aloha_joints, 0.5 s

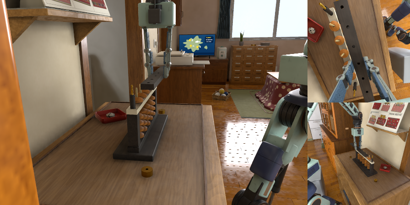R joints 59 32 34 102 -22 53 -62, 443 -264 229, 0 0 -100, -73 68 0, 32. Torso joints 371. Base. Camera 846 346 339, -51 -81 -27, -84 54 -2
[1.022, 0.563, 0.597, 1.774, -0.385, 0.924, -1.080, 0.23, 0.371, 0.000, 0.000, 0.000]

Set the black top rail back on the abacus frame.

[1.035, 0.644, 0.574, 1.590, -0.397, 1.020, -1.176, 0.18, 0.371, 0.000, 0.000, 0.000]
